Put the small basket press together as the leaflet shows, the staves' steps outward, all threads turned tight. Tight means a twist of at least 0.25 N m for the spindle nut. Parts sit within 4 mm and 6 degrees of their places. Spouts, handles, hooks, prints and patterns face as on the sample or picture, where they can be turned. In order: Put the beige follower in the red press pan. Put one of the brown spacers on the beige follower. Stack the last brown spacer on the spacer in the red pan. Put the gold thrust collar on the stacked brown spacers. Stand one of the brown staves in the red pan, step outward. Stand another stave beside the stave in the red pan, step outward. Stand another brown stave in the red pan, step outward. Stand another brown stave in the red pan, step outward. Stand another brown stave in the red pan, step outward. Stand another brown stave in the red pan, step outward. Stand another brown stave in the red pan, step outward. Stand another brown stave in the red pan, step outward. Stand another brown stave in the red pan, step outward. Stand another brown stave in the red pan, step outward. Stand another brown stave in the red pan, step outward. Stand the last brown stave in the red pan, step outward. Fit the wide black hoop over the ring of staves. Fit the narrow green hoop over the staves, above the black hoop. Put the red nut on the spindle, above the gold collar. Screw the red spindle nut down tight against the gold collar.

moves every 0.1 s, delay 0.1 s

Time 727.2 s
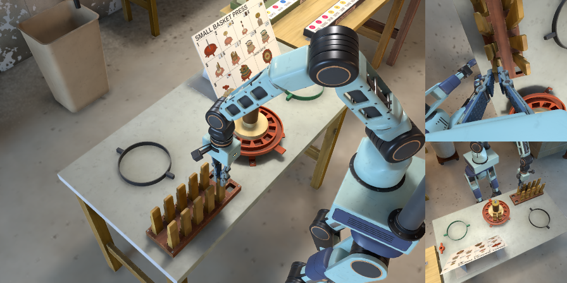C549 R505754433499600500425500566011e558619407

hold
hold
R500495500
R500488500
R500481500
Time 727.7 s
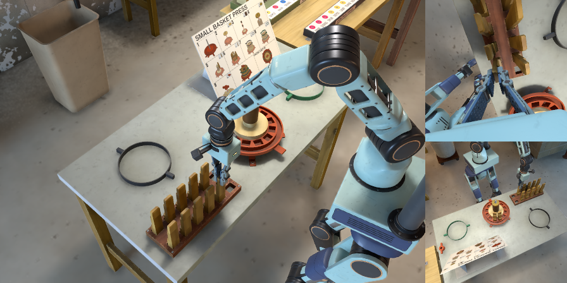C549 R505752433499600500425499566011e560618407

R501477501
R509476507500502499500
R519478515500504499500e522486504
R533481525500509500500e527484508
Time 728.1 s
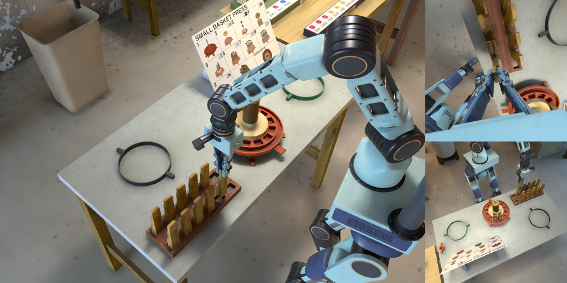C549 R509742436499600500427500568011e568613408

R544484533500513500500e531482513
R550487536500515500500e531483516
R550490537500515499500
R550491538500513499500
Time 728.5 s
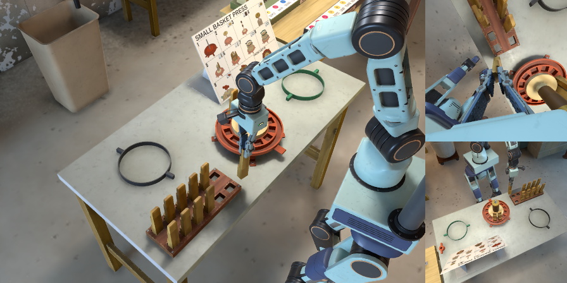C549 R529736452498600499442500582011e582605416

R551492539501512499500
R552493539501513499500
R550493539501513499500
R545492544500514498500
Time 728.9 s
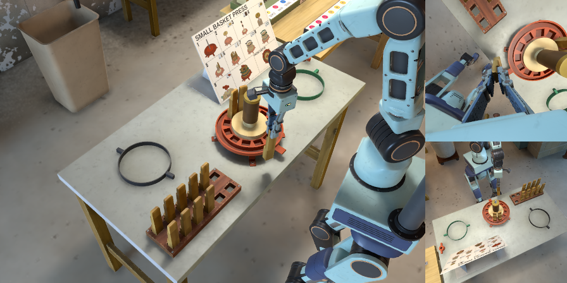C549 R550733469498600500459499591011e595601423

R540492548500516498500
R526492553501517499500e478506509
R512492557501517499500e461512512
R492493558501516499500e450519518
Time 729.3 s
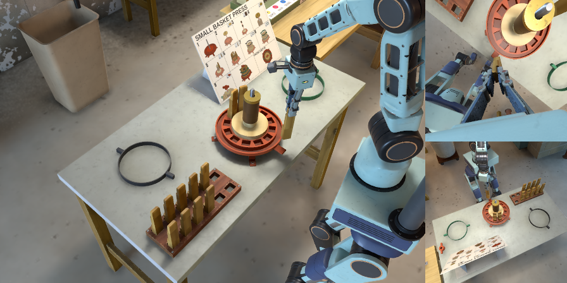C549 R562729491499600499482500598011e587604428

R475495555501515499500e449524522
R463496551501514499500e451527524
R457498547502513500500e457529524
R456502544502513501500e462531525
